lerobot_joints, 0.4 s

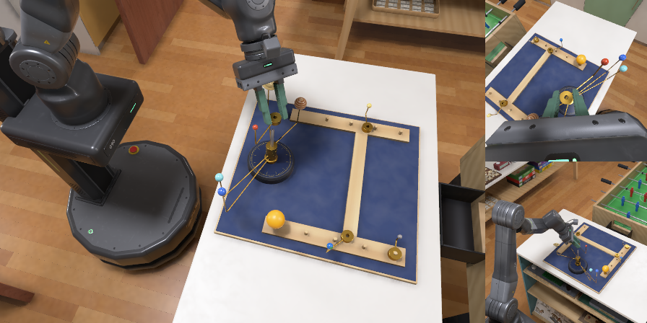R joints -15 32 97 -47 46 -82, 602 -24 202, 35 -45 -82, -78 -62 0, 25. Torso joints 445. Camera 682 -452 758, -18 48 -86, 96 28 -4
{"j1.pos": -14.8, "j2.pos": 32.3, "j3.pos": 96.7, "j4.pos": -46.5, "j5.pos": 46.0, "j6.pos": -81.7, "grip.pos": 22, "t1.pos": 444.6}

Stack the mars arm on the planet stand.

{"j1.pos": -14.3, "j2.pos": 33.7, "j3.pos": 98.4, "j4.pos": -48.8, "j5.pos": 43.9, "j6.pos": -78.3, "grip.pos": 0, "t1.pos": 444.7}
